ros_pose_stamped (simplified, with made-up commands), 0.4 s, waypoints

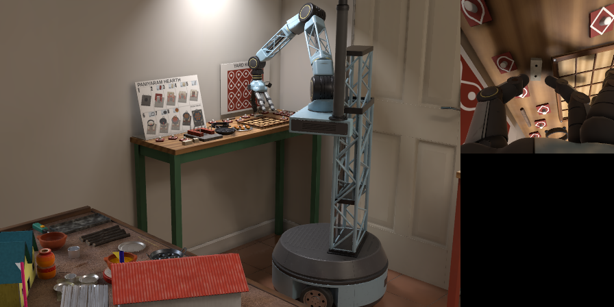R 564 -412 56, -4 4 -100, -77 64 5, 31, tips 0 -28 176, 30 125 157, 0 26 178, -30 125 157. Base. Camera -699 3164 770, 36 -90 -25, -93 -37 0
pose: {position: {x: 0.5639, y: -0.4118, z: 0.0556}, orientation: {x: 0.424, y: -0.905, z: -0.024, w: 0.009}}
gripper: {position: 0.0308}
thumb: {thumb_x: 0.0000, thumb_y: -0.0285, thumb_z: 0.1761}
index: {index_x: 0.0303, index_y: 0.1247, index_z: 0.1568}
middle: {middle_x: 0.0000, middle_y: 0.0256, middle_z: 0.1783}
ring: {ring_x: -0.0303, ring_y: 0.1245, ring_z: 0.1569}
base: {forward: 0.0000, left: 0.0000, turn_left: 0.000}

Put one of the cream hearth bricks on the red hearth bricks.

pose: {position: {x: 0.5629, y: -0.4167, z: 0.0551}, orientation: {x: 0.424, y: -0.905, z: -0.021, w: 0.010}}
thumb: {thumb_x: 0.0000, thumb_y: -0.0289, thumb_z: 0.1760}
index: {index_x: 0.0303, index_y: 0.1243, index_z: 0.1573}
middle: {middle_x: 0.0000, middle_y: 0.0257, middle_z: 0.1783}
ring: {ring_x: -0.0303, ring_y: 0.1243, ring_z: 0.1573}
base: {forward: -0.0002, left: 0.0000, turn_left: 0.000}
